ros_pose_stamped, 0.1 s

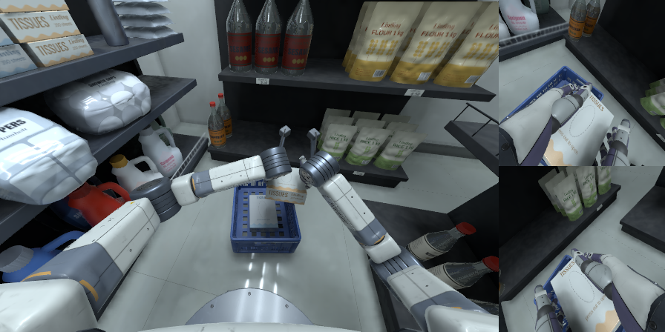R 567 -152 409, 52 56 -65, 32 -83 -46, 30, tips 69 87 87, 32 128 112, 6 138 116, -21 130 111, -46 110 97. L 570 -141 408, 27 -71 -65, -61 -65 46, 30, tips 68 -88 86, 32 -128 110, 6 -138 116, -21 -130 111, -46 -109 97. Base. Head 0 45. Camera 131 0 874, 71 0 -71, 0 -100 0
right_pose: {position: {x: 0.5673, y: -0.1523, z: 0.4093}, orientation: {x: -0.904, y: -0.082, z: -0.312, w: 0.281}}
right_gripper: {position: 0.0303}
right_thumb: {thumb_x: 0.0686, thumb_y: 0.0875, thumb_z: 0.0867}
right_index: {index_x: 0.0316, index_y: 0.1279, index_z: 0.1120}
right_middle: {middle_x: 0.0058, middle_y: 0.1377, middle_z: 0.1164}
right_ring: {ring_x: -0.0210, ring_y: 0.1298, ring_z: 0.1114}
right_little: {little_x: -0.0461, little_y: 0.1096, little_z: 0.0965}
left_pose: {position: {x: 0.5701, y: -0.1415, z: 0.4075}, orientation: {x: 0.874, y: -0.251, z: 0.251, w: 0.333}}
left_gripper: {position: 0.0301}
left_thumb: {thumb_x: 0.0681, thumb_y: -0.0879, thumb_z: 0.0863}
left_index: {index_x: 0.0317, index_y: -0.1285, index_z: 0.1104}
left_middle: {middle_x: 0.0058, middle_y: -0.1377, middle_z: 0.1164}
left_ring: {ring_x: -0.0208, ring_y: -0.1295, ring_z: 0.1113}
left_little: {little_x: -0.0456, little_y: -0.1092, little_z: 0.0967}
base: {forward: 0.0000, left: 0.0000, turn_left: 0.000}
head: {pan: 0.000, tilt: 0.785}

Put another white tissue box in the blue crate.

right_pose: {position: {x: 0.5673, y: -0.1455, z: 0.4081}, orientation: {x: -0.900, y: -0.078, z: -0.315, w: 0.292}}
right_gripper: {position: 0.0302}
right_thumb: {thumb_x: 0.0686, thumb_y: 0.0881, thumb_z: 0.0861}
right_index: {index_x: 0.0325, index_y: 0.1311, index_z: 0.1086}
right_middle: {middle_x: 0.0058, middle_y: 0.1375, middle_z: 0.1169}
right_ring: {ring_x: -0.0207, ring_y: 0.1277, ring_z: 0.1120}
right_little: {little_x: -0.0433, little_y: 0.0962, little_z: 0.1044}
left_pose: {position: {x: 0.5671, y: -0.1480, z: 0.4074}, orientation: {x: 0.870, y: -0.246, z: 0.253, w: 0.344}}
left_gripper: {position: 0.0300}
left_thumb: {thumb_x: 0.0675, thumb_y: -0.0884, thumb_z: 0.0861}
left_index: {index_x: 0.0318, index_y: -0.1292, index_z: 0.1097}
left_middle: {middle_x: 0.0058, middle_y: -0.1371, middle_z: 0.1171}
left_ring: {ring_x: -0.0200, ring_y: -0.1286, ring_z: 0.1121}
left_little: {little_x: -0.0416, little_y: -0.0952, little_z: 0.1037}
head: {pan: 0.002, tilt: 0.786}
